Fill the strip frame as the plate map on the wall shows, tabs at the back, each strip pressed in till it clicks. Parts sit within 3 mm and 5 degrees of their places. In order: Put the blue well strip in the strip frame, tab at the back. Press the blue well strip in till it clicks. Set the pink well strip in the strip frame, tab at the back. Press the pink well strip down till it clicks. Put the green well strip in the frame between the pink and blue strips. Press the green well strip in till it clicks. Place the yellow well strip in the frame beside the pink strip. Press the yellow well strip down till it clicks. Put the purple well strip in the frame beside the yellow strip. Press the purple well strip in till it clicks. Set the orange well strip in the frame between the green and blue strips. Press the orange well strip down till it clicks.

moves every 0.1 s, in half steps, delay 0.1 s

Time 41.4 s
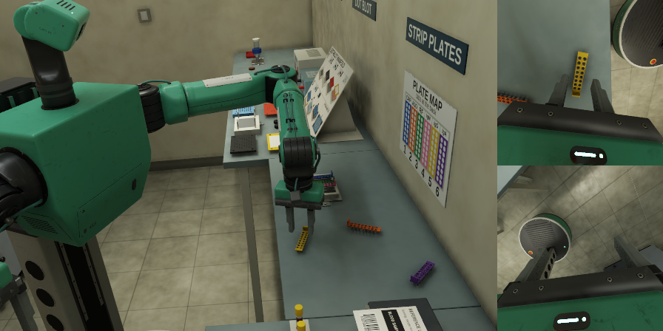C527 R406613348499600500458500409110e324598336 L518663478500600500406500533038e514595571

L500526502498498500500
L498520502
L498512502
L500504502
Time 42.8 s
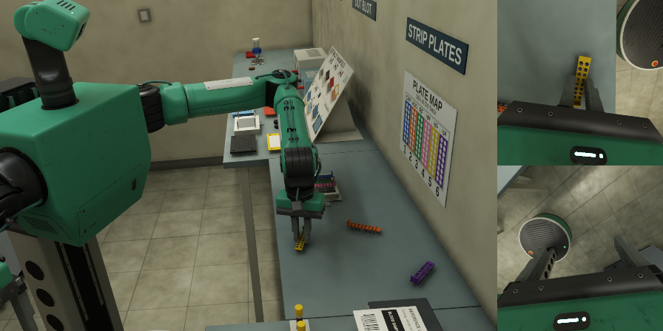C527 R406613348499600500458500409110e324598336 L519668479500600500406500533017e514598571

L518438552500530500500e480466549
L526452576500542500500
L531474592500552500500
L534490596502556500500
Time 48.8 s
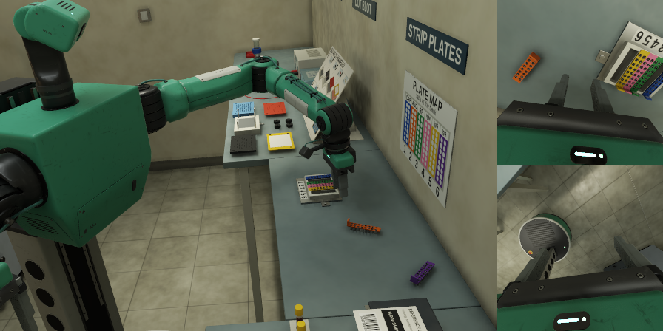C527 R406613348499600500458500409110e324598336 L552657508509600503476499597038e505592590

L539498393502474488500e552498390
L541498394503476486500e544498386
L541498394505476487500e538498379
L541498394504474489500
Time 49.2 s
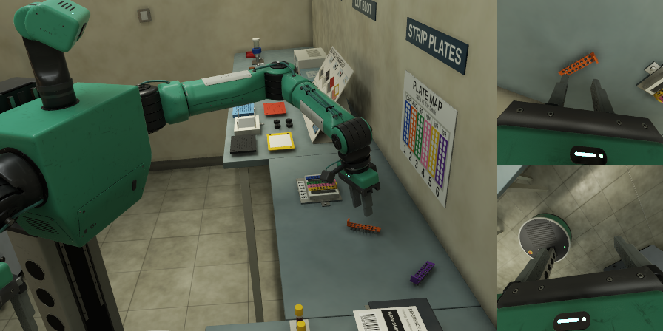C527 R406613348499600500458500409110e324598336 L560657486516598508460500592038e514592572

L541500394504476489500
L542500396506476489500
L542500396506476489500
L540502398506476489500
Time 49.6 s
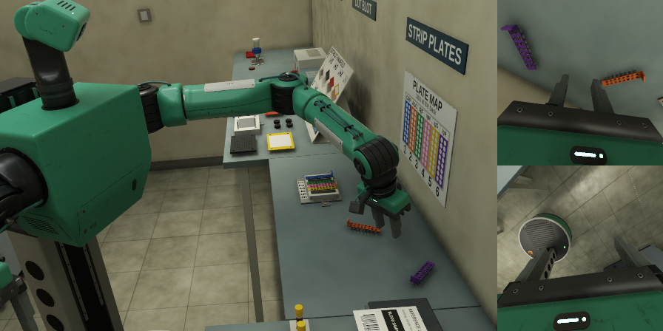C527 R406613348499600500458500409110e324598336 L571657459522596517441499581038e518593534

L535506413506480491500
L530512430503484493500
L522518457503488494500
L516516479
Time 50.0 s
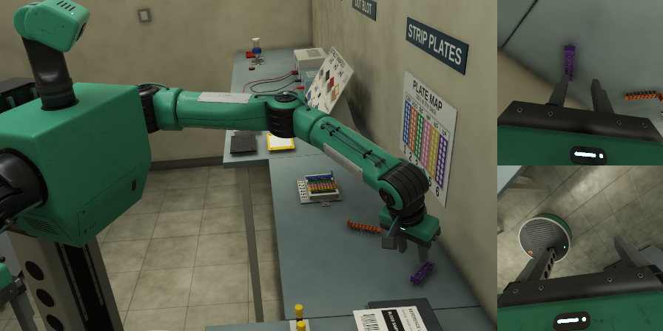C527 R406613348499600500458500409110e324598336 L576659443524594523431500573038e514596512

L511510494500498498500
hold
hold
hold
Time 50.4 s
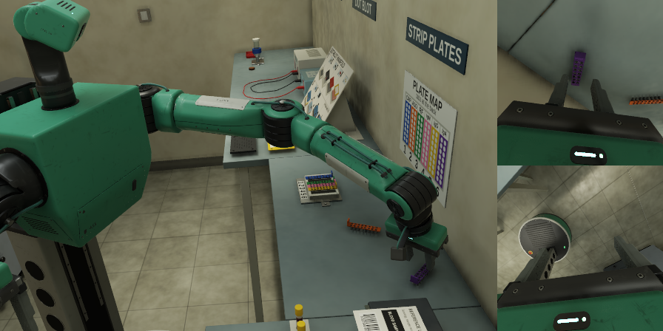C527 R406613348499600500458500409110e324598336 L579661441524594524430500571038e512598504

hold
hold
L499498506
hold
hold
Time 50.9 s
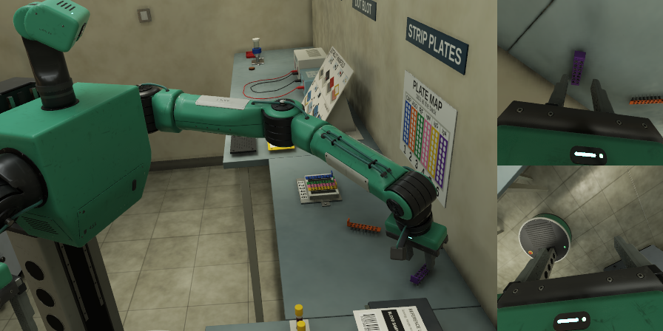C527 R406613348499600500458500409110e324598336 L579661441524594524430500571038e512598505

hold
L502510502500498500500
L508522502
L508526502500498500500
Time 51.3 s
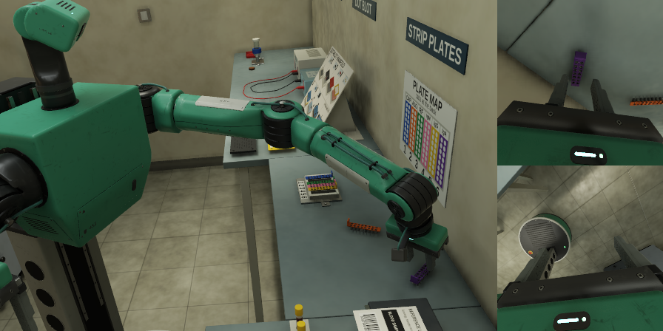C527 R406613348499600500458500409110e324598336 L580664441524594524429500571038e511600503

L504522501
L500516502498498500500
L499510504
hold
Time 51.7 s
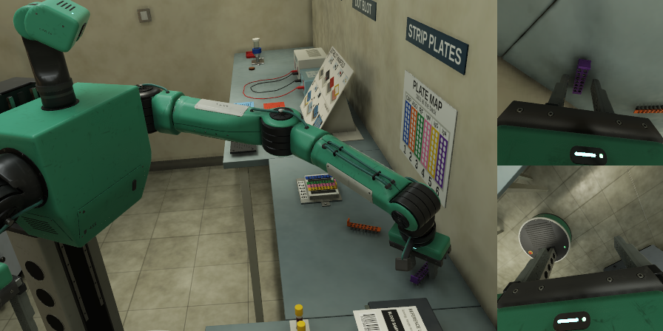C527 R406613348499600500458500409110e324598336 L581668441524594524428500570038e510603501

L498500502
L498498502500500500474
hold
hold
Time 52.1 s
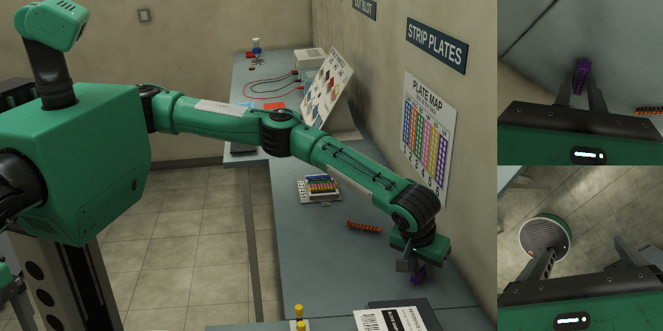C527 R406613348499600500458500409110e324598336 L581668441524594524428500570017e510603501

hold
hold
L497498504
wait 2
L490476508500498500500e505482507
L480454517500490500500e512466525
L473438544500472500500
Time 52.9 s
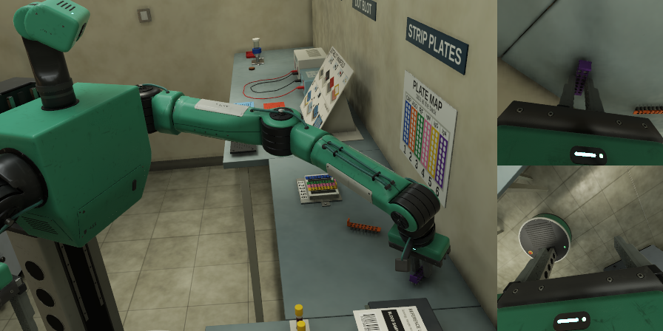C527 R406613348499600500458500409110e324598336 L579665442523594525427500568017e512599504

L466440569500452500500
L459460594500432500500
L454482609500420502500e521492592
L451496617500418502500e517500601
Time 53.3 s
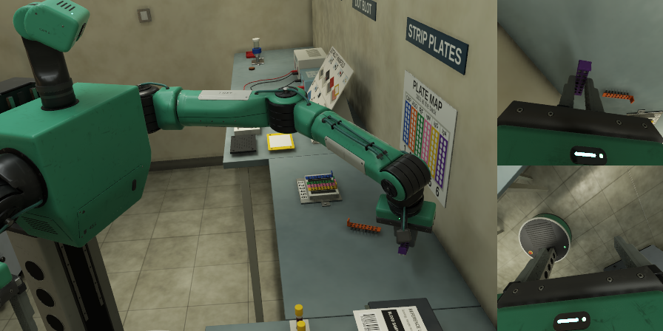C527 R406613348499600500458500409110e324598336 L573655455515594531409501540017e516594518

L451498617500416502500e512506604
L449500614500416502500e506508607
L452498613500416502500
L452498613500418502500
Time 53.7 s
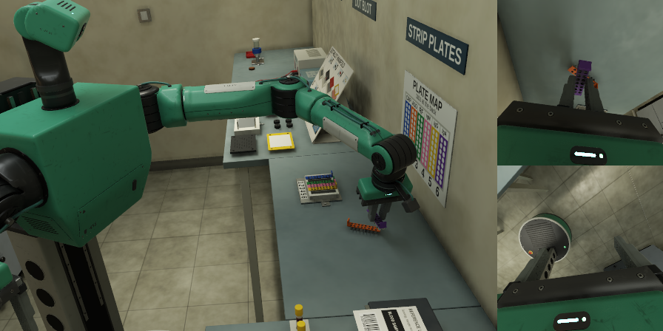C527 R406613348499600500458500409110e324599336 L562655480493594533402500479017e519594542

L452500613500418502500
L452500611500418502500e470508623
L454500609500420500500e462502621
L455500607498422500500e452502621
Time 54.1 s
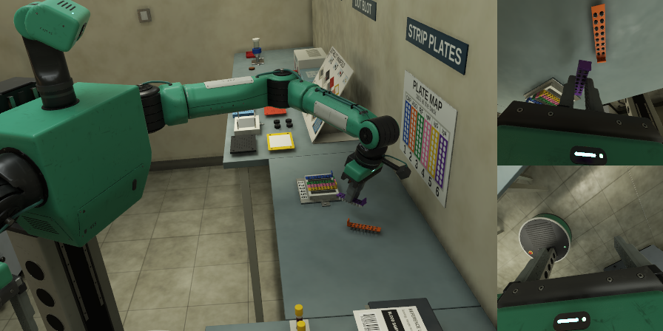C527 R406613348499600500458500409110e324598336 L552655504475594522433499426017e514596570

L453500605498424502500
L460504590500434502500
L468516573500446500500
L481520547500464500500
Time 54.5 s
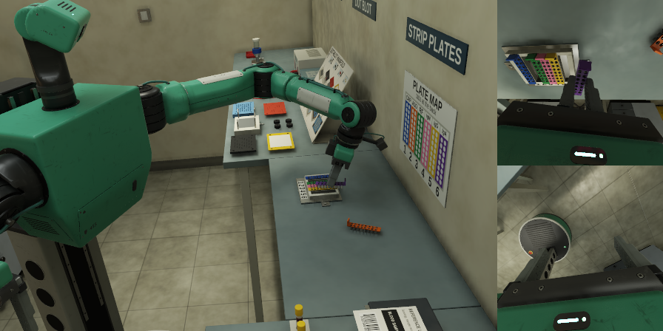C527 R406613348499600500458500409110e324599336 L543656526467594505483499401017e502597596

L489520526500480500500
L494512511500492500500
hold
hold
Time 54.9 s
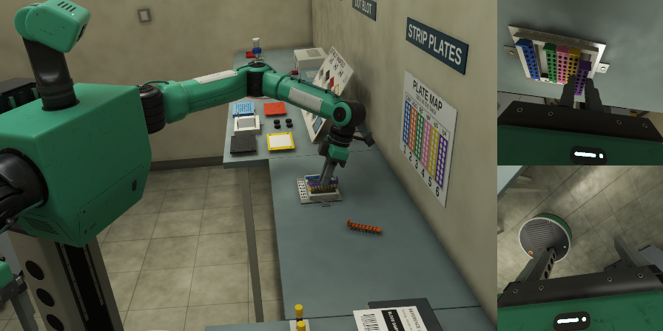C527 R406613348499600500458500409110e324598336 L540660533467594498502499400017e496598604

hold
hold
hold
L498500500
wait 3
L498510498500500498500
L498522498
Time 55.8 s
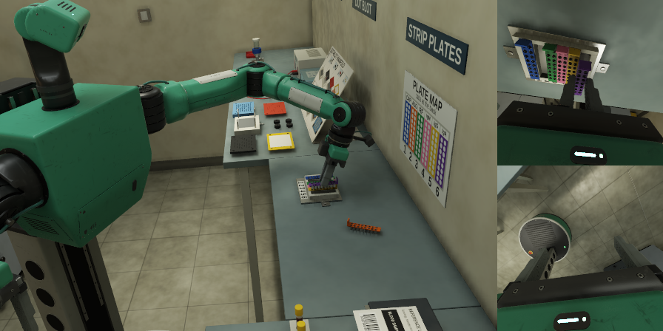C527 R406613348499600500458500409110e324599336 L540660533467594498501499400017e496598604

L498520500
L498512500
L498508500500500498500
L498506502
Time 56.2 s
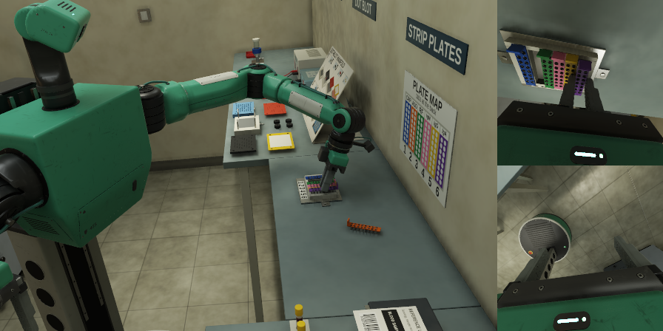C527 R406613348499600500458500409110e324599336 L540665532468595499501499400017e496600603

hold
hold
hold
L498498500500500500510
hold
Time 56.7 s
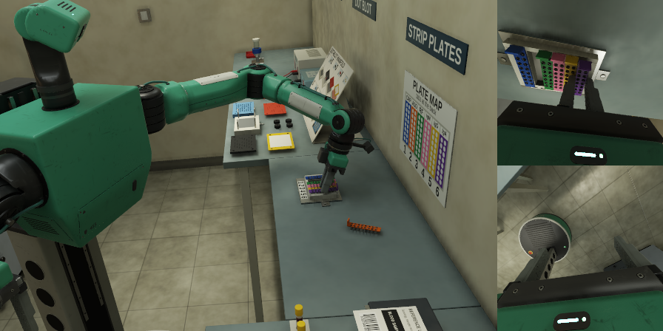C527 R406613348499600500458500409110e324599336 L540665532468595499501499400017e496600603

hold
hold
L500498502500500490500
L500498502499500473500
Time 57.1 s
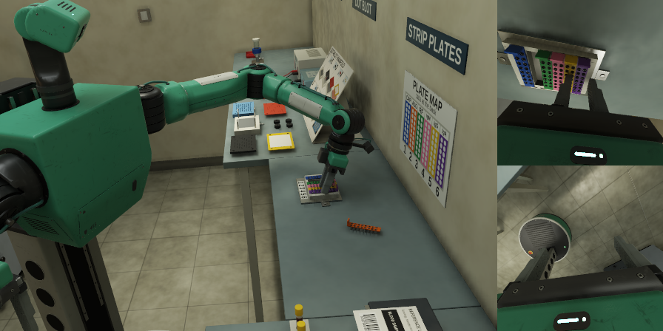C527 R406613348499600500458500409110e324599336 L540665532471596499501499400027e496599604

L498496502499500461500
L498496502500500457500
L498496500498500467474
L498498500499500485500
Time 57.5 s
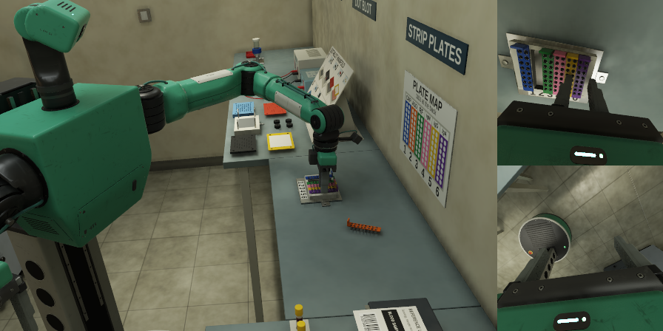C527 R406613348499600500458500409110e324599336 L540665532497600499501499400027e491599610

L500500500
hold
L498504502e502492498
L498512502e502494498
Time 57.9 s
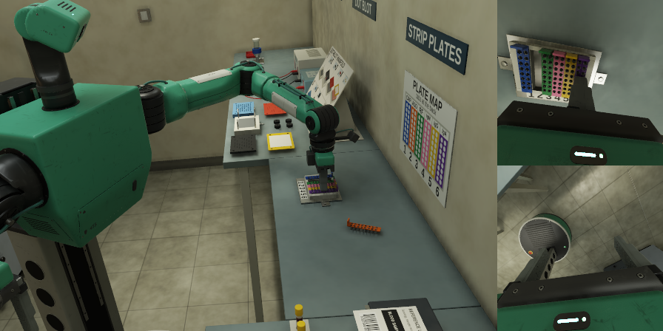C527 R406613348499600500458500409110e324598336 L540665532500600499501499400000e489598611

L498516502
L498518502
L498522502
hold
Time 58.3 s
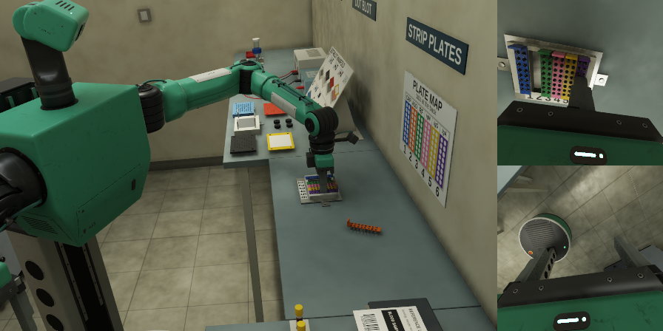C527 R406613348499600500458500409110e324598336 L540666532501600498501498400000e490598611

hold
L501492494500504502500
L508464481500506502538
L520448451500514500500
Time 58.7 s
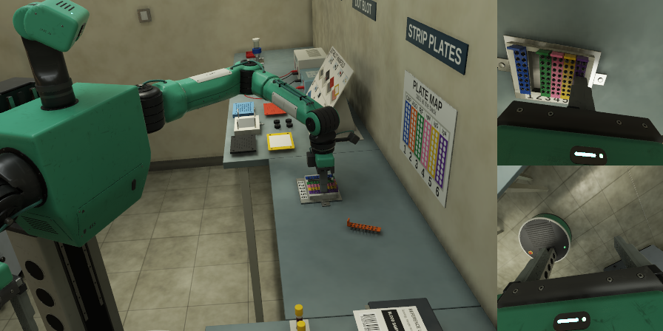C527 R406613348499600500458500409110e324598336 L541665531500600498499498400000e490598610

L529454426500522498500
L536472409502526498500
L542490400502528500500
L544498397500530500500e560496402
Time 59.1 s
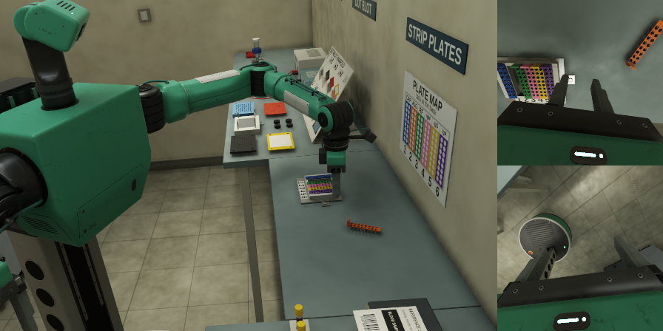C527 R406613348499600500458500409110e324598336 L548657514500600500483500402038e500597598

L541502402500530500500
L535506415500526498500
L527516432500520498500
L517520456498514500500
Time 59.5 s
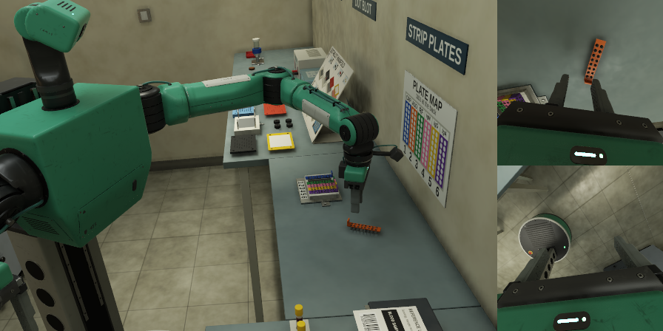C527 R406613348499600500458500409110e324598336 L557658493500600500462500407038e511597577

L508520477498508500500
L503512493
L500504500
hold
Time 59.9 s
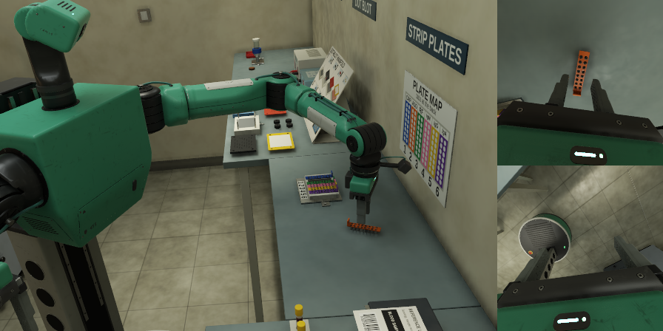C527 R406613348499600500458500409110e324599336 L559662488500600500457500409038e514599570

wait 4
L499498504
hold
hold
hold
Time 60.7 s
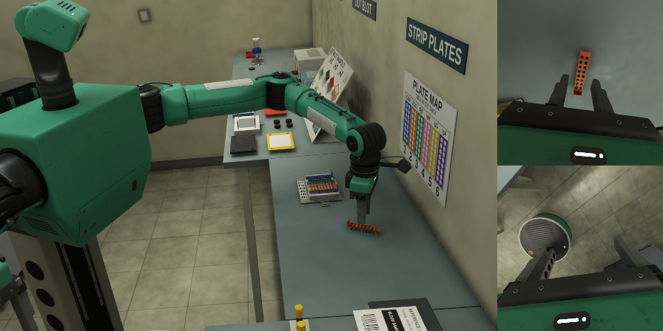C527 R406613348499600500458500409110e324599336 L559662488500600500458500409038e514599570

L498510500
L498522498500500498500
L498528500
L498526500
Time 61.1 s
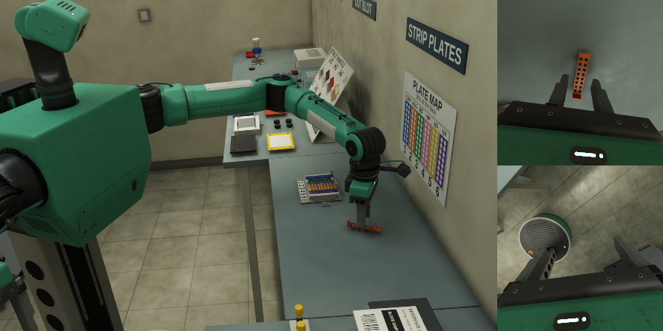C527 R406613348499600500458500409110e324599336 L559665488500600500458500409038e514600570

L500518502
L500510502
L500504502
hold
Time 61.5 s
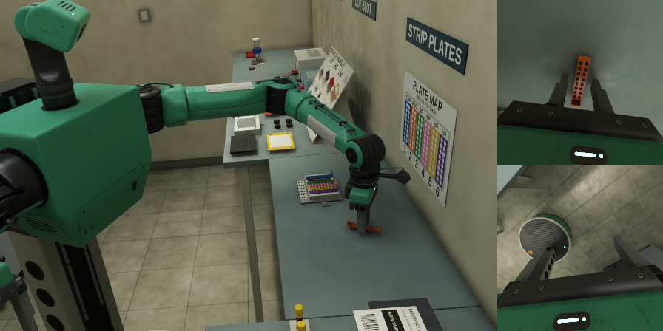C527 R406613348499600500458500409110e324599336 L559669487500600500458500409038e514603569

hold
L498498502500500500474
hold
hold
hold
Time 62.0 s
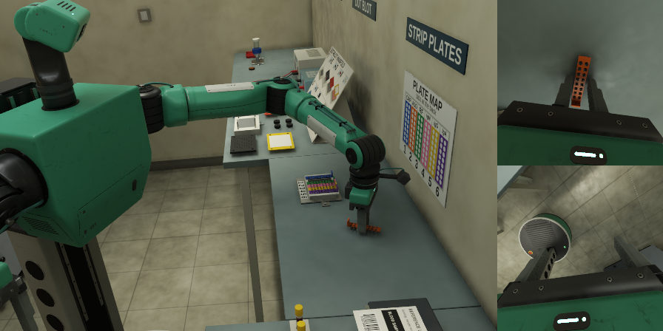C527 R406613348499600500458500409110e324599336 L559669487500600500458500409017e514603569

hold
hold
L499478506500504500500
L496456511500512500500e498478510
L490440529500532500500e493470527
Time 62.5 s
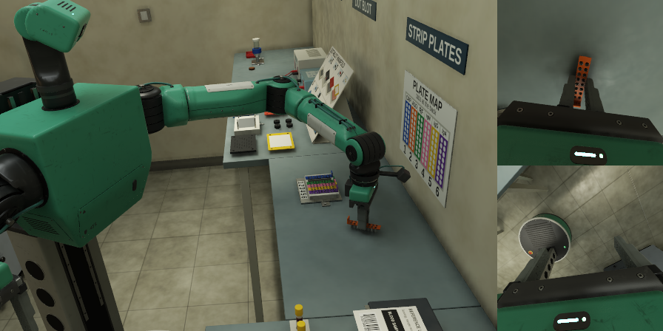C527 R406613348499600500458500409110e324598336 L559665488501600500454500411017e514600571

L485438546500552500500e488474539
L483454558500568500500e482482550
L480478563500576502500e477492555
L479492565502578502500e475496554
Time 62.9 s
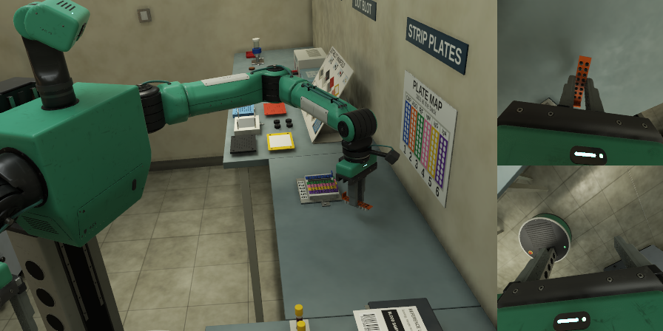C527 R406613348499600500458500409110e324598336 L556655498501600500422501438017e511596579

L479496565502578500500e474498552
L479498565500578500500e469498557
L479498565500578500500
L479498565500580500500
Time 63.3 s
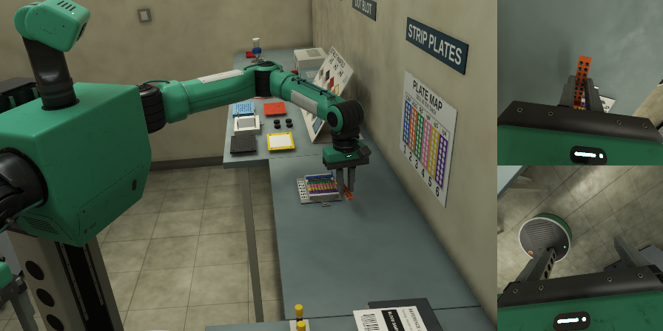C527 R406613348499600500458500409110e324598336 L552655512501600499400501493017e504595592

L479500565500580502500
L479500565502578502500
L479498565502578500500
L479498565500580500500e460492547
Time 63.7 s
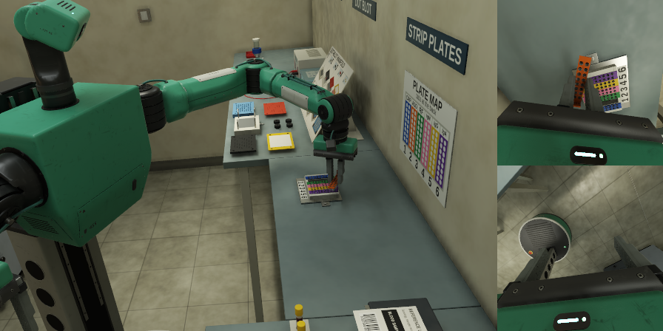C527 R406613348499600500458500409110e324598336 L547655527500600499414500551017e496596604

L479498565500580500500
L480500563500580500500
L480504561500576500500
L483510556500566502500
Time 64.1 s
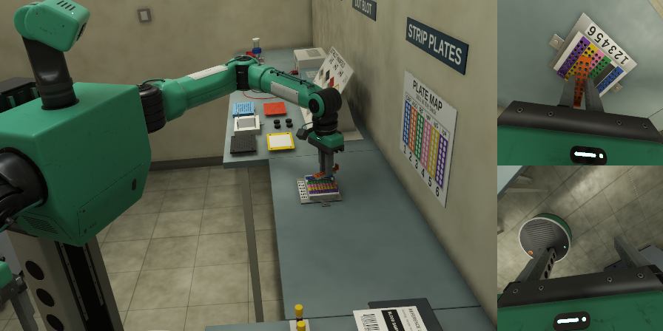C527 R406613348499600500458500409110e324598336 L543656543500600499466501594017e484595617

L485514546500556502500
L490518531500540500500
L492520519500524500500
L496514509
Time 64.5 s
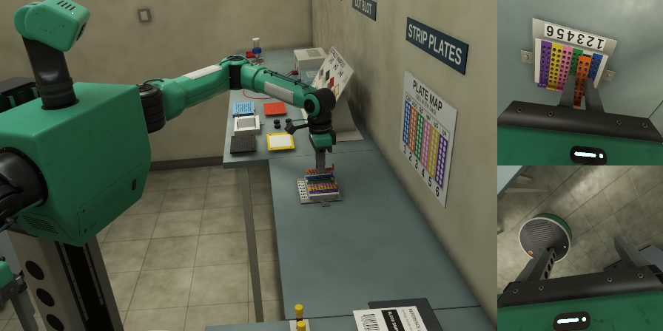C527 R406613348499600500458500409110e324598336 L541659550499600499495501600017e479596620

L498504502500502498500
L498498500
hold
hold
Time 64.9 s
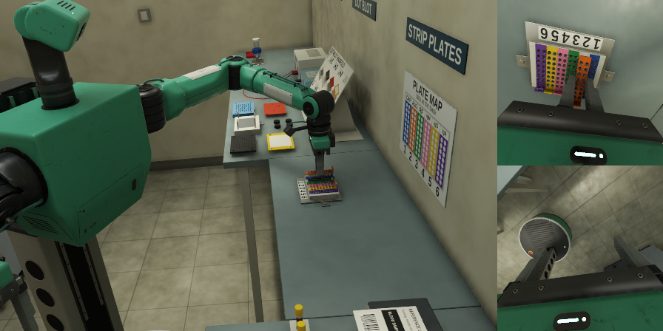C527 R406613348499600500458500409110e324598336 L540660551500600499498501600017e478596621

hold
hold
hold
L498498500
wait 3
L500512500500502500500
L500524502
L500522502
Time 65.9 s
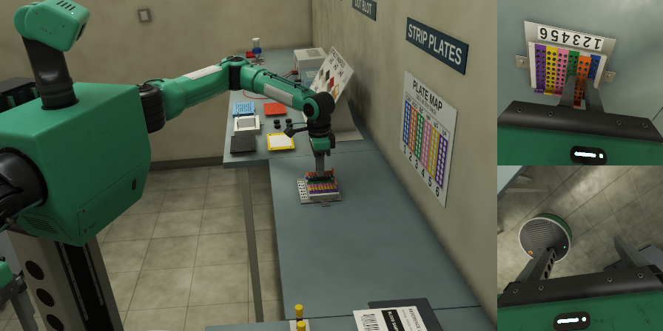C527 R406613348499600500458500409110e324598336 L541662550500600499499501600017e479596621

L498514500
L498508500
L498506502
hold
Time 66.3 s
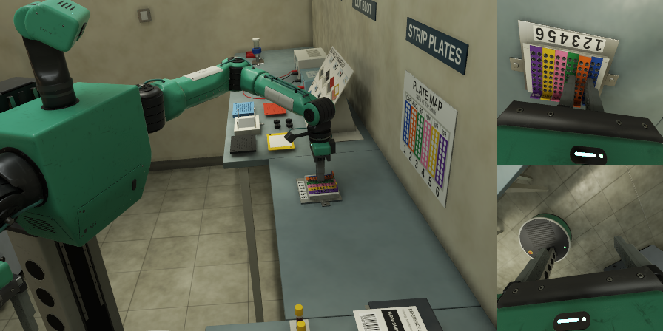C527 R406613348499600500458500409110e324598336 L541666550500600499499501600017e479597620

hold
hold
L496496499500502500510
L496494499500502500512
L498494502
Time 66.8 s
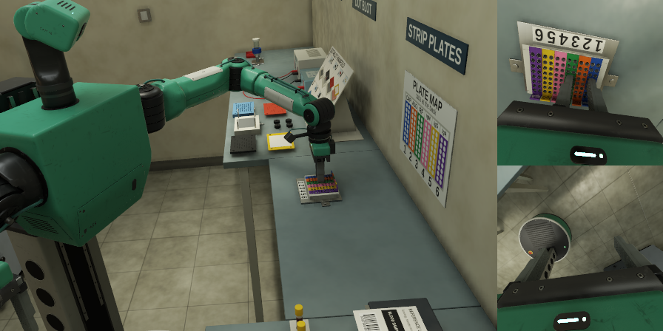C527 R406613348499600500458500409110e324598336 L540666550500600499500501600029e479597620

hold
hold
L498498500500500500472
hold
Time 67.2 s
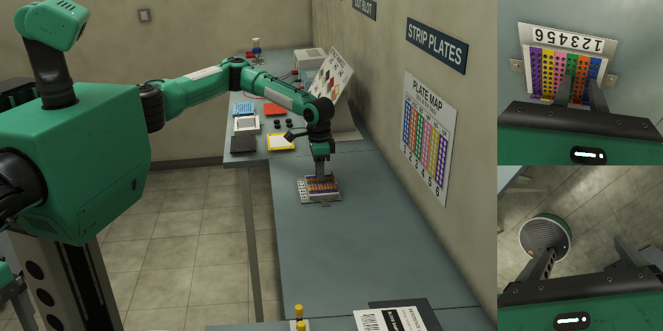C527 R406613348499600500458500409110e324598336 L540665550500600499500501600014e479597620

hold
hold
L498500502
L498506502
L498514502
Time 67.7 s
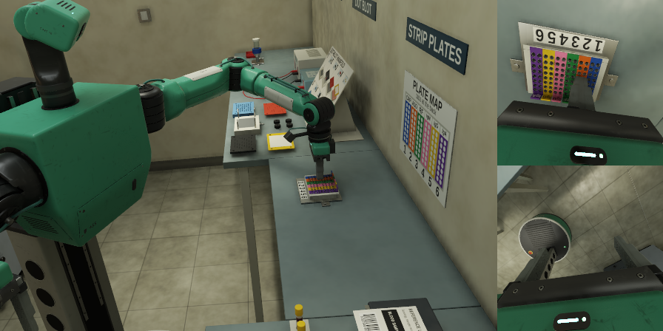C527 R406613348499600500458500409110e324598336 L540666550500600499500501600000e479597620

L498518500
L498524500
L500524502
L500524502
